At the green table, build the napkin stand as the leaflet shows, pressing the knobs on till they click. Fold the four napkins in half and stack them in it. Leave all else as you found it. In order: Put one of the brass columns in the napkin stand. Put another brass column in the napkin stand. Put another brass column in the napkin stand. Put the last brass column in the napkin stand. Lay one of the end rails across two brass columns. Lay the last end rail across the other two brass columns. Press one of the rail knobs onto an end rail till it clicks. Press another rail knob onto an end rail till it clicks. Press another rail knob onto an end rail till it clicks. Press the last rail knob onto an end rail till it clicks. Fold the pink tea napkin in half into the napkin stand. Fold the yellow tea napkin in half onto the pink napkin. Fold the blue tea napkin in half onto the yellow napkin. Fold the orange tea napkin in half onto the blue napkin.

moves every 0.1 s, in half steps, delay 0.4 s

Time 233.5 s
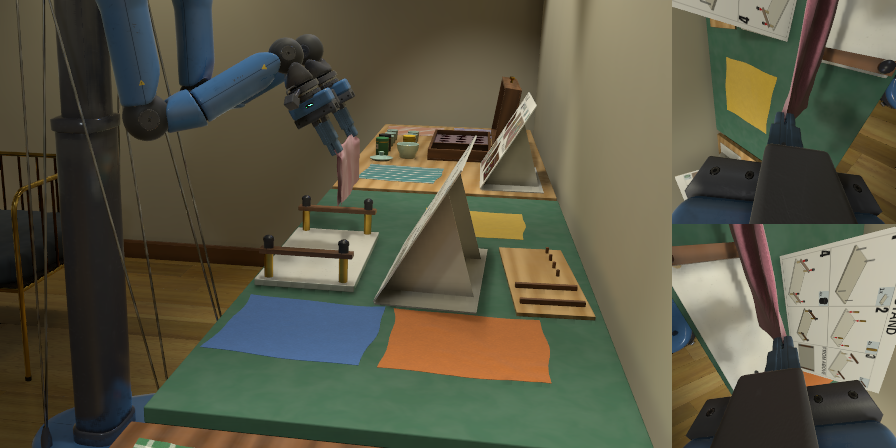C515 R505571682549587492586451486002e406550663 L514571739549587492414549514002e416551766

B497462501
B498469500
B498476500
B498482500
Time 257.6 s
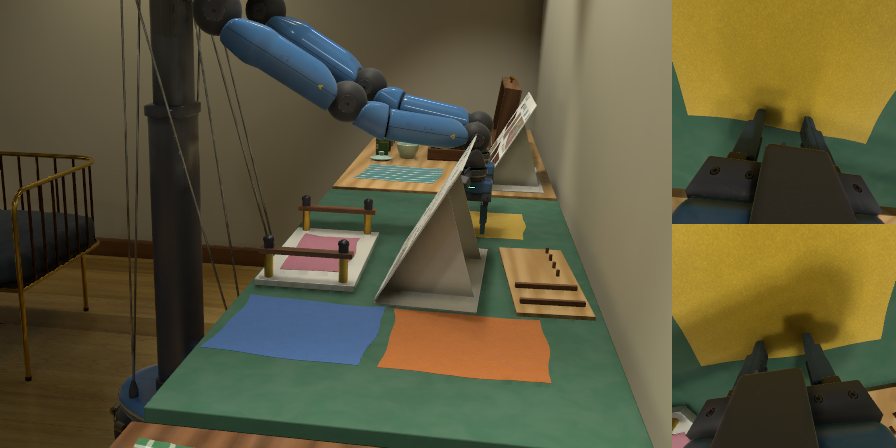C515 R589628737500600500598500479050e511548736 L600628792500600500402500521050e528546816

R500508500 L500506500
R500506500 L502506499
R500510500 L500506500
L500508500
hold
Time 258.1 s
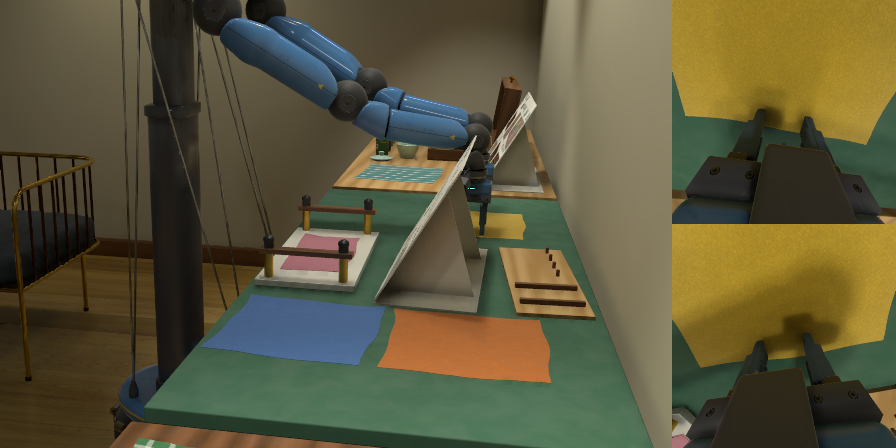C515 R589629737500600500598500479050e512547736 L600629792500600500402500521050e528545816

R500510500500500500491 L500508500499500503491
R500508500
L500508500500500500500
hold
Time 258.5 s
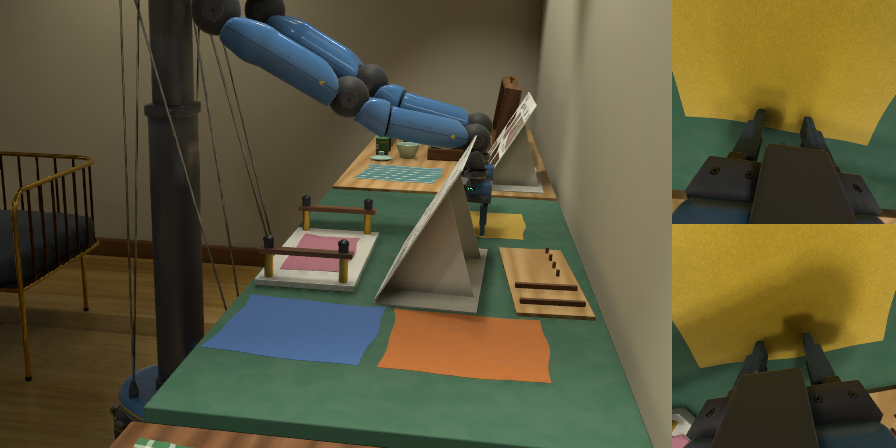C515 R589629737500600500598500479050e513546736 L600629792500600500402500521050e529544816

R502510499500500500491
L500506500500500500491
R500510500500500500491
R500508500 L500508500500500500491
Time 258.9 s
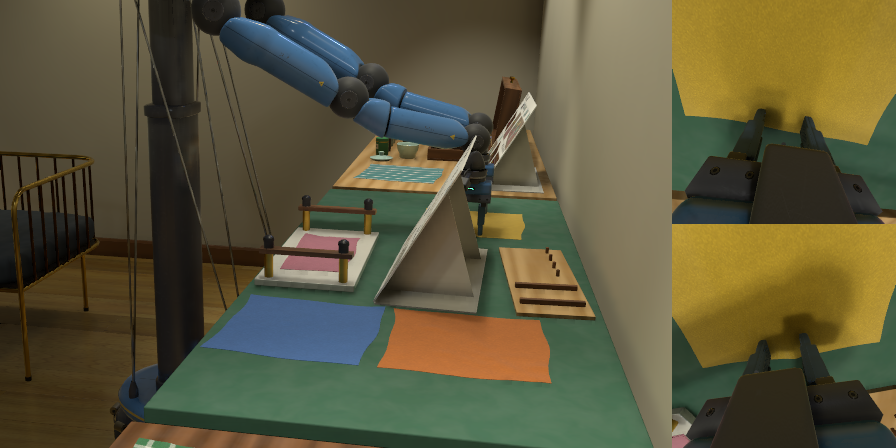C515 R589629737500600500598500479042e513546736 L600629792500600500402500521042e529544816

R500508500500500500491
R500510500 L500508500499500503491
R500510500502500499492
L500508500500500500493
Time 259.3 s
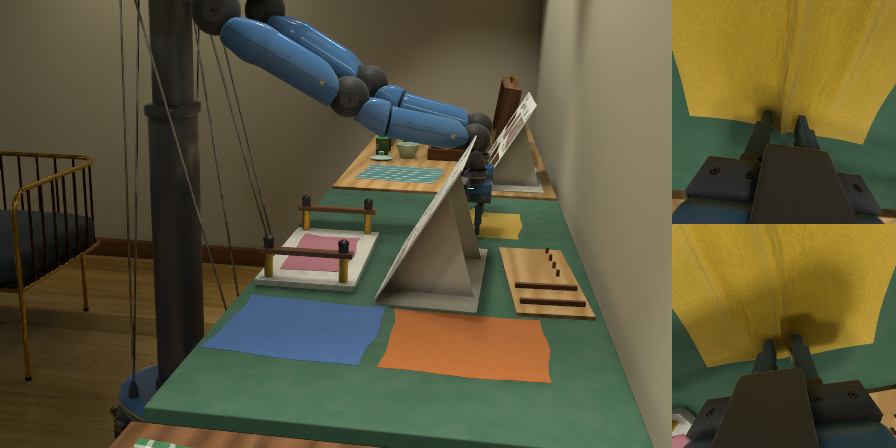C515 R589629737500600500598500479026e513546736 L600629792500600500402500521025e529545816

R500510500500500500496 L500508500
L500508500500500500496
R500510500501500502497
L500510500501500502497
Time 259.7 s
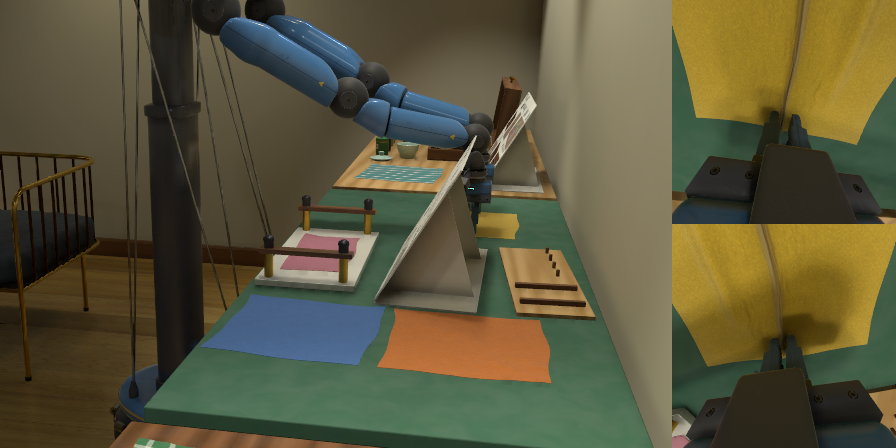C515 R589629737501600500598500479011e512547736 L600629792500600500402500521010e529544816

R495512498
L498508501
R497510499501500502497
hold
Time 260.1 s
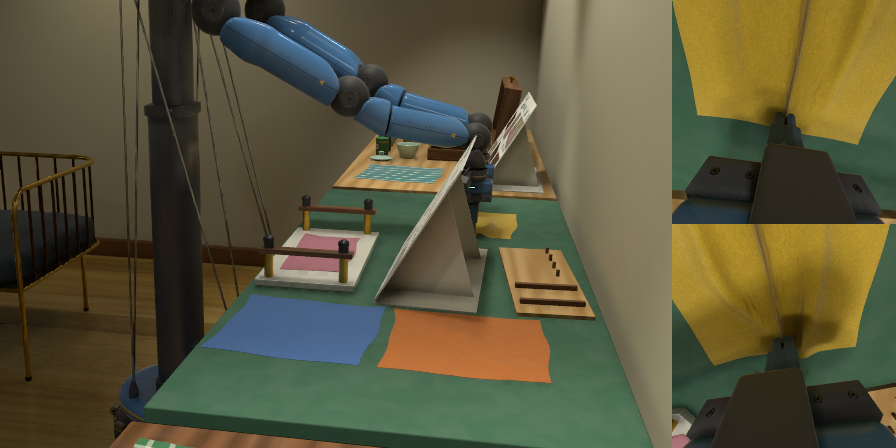C515 R589628737501600500598499479002e513545736 L601629792500600500402500521002e530542816

L498506501
hold
L498508501
hold
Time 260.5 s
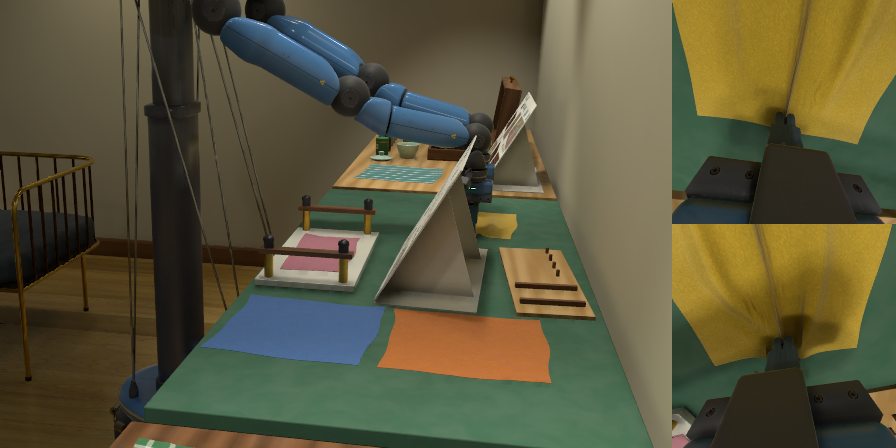C515 R589628737500600500598500479002e513545736 L601629792500600500402500521002e530543816

hold
R497498499 L498496501
R496486500500498500500 L499482503498498501500
R497468499499498498500 L501462502499498498500
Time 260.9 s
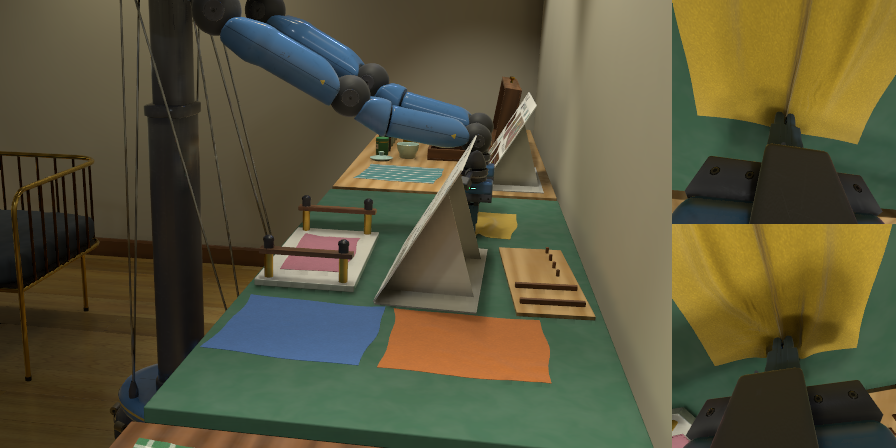C515 R589628737500600500598500479002e513545736 L601629792500600500402500521002e530543816

R496450502498500496500 L497450503500500496500
R494440502498500494500 L493442503500500494500
R492438501499500492500 L491438504499500492500
R492440501498500490500 L491440504498500490500
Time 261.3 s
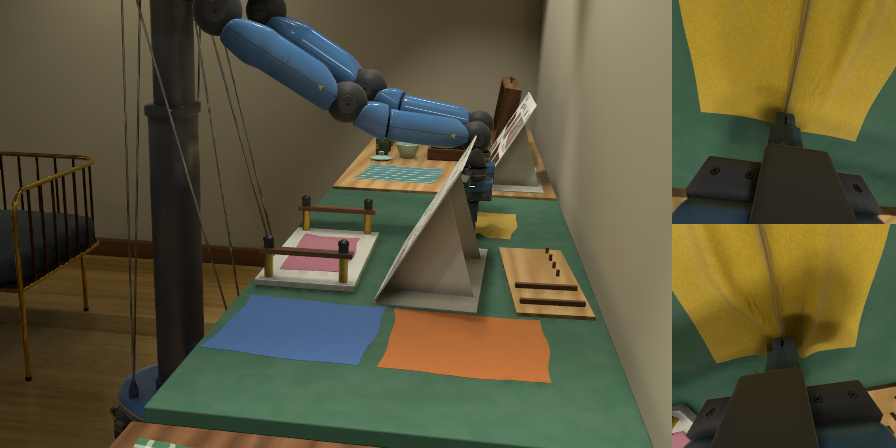C515 R589625737501600500598499480002e510551736 L601625792500600499402500520002e526549817

R489444500497500488500 L490444502497500488500
R487448501496500484500 L488446503497498484500
R483450501495500483500 L482450503497498482500
R479450502497500482500 L478452505497500482500
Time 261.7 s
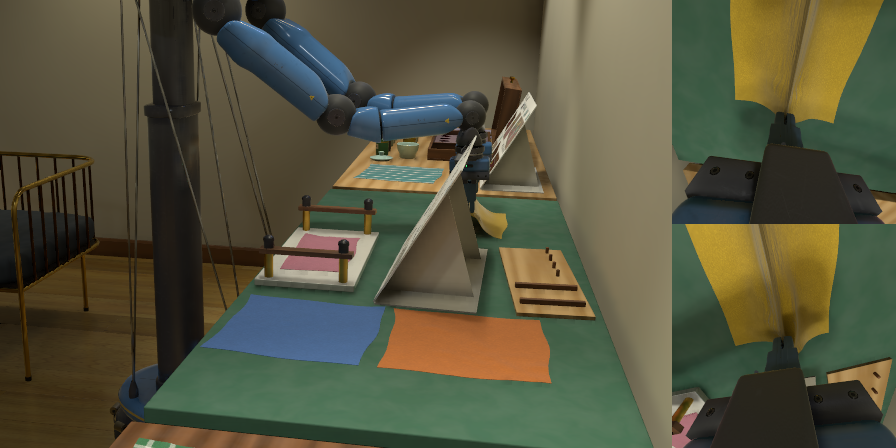C515 R588612738507600499598493480002e504558737 L599611792507600498402507520002e519558819

R477452503497500482500 L476452506497500482500
R476454504495500483500 L474454506497500482500
R474456505495498483500 L472456505497498482500
R471456504497498482500 L470456506497498482500
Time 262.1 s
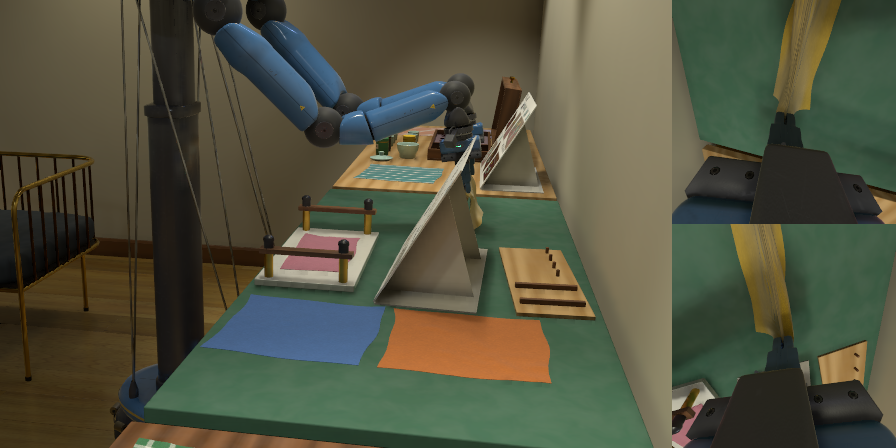C515 R584600738520598496596479481002e496566737 L595600793520598495404521519002e512566821

R467458503497500482500 L466456506497498484500
R465460504497500482500 L462460507497500484500
R463460505496500484500 L462462507497500482500
R461462506496500484500 L461462506497498482500
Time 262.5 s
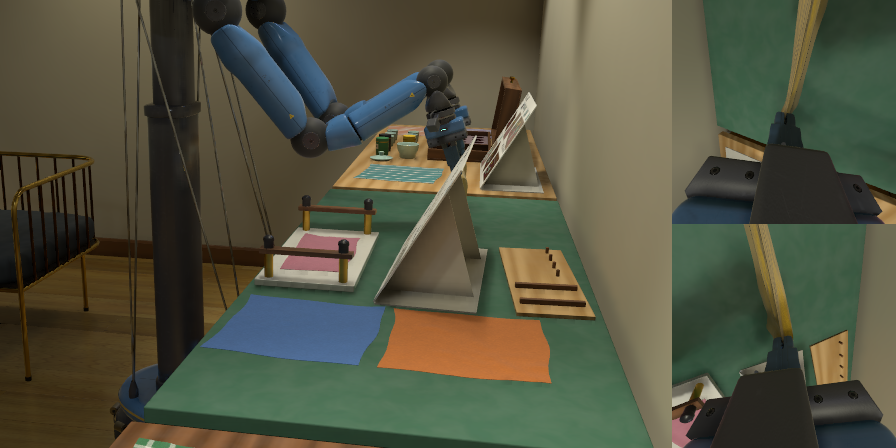C515 R578590739534594494592465482002e488572738 L589589794534594493408535517002e503572823

R461466506497500482500 L459464506499498483500
R459468506497500482500 L457468507499498483500
R458468504496500484500 L456470508497498484500
R460472504496498486500 L459472506497500484500
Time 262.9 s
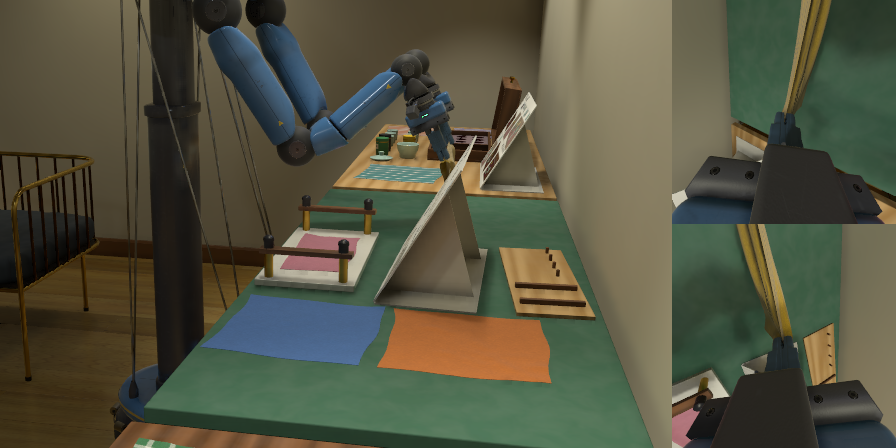C515 R570581740546588492587453484002e479577739 L580580795546588490413547516002e495578825

R465478504496498486500 L464478507498500486500
R474484505498500490500 L473484507498498490500
R482490503500500494500 L483490505
R491496499 L494496500501500497500
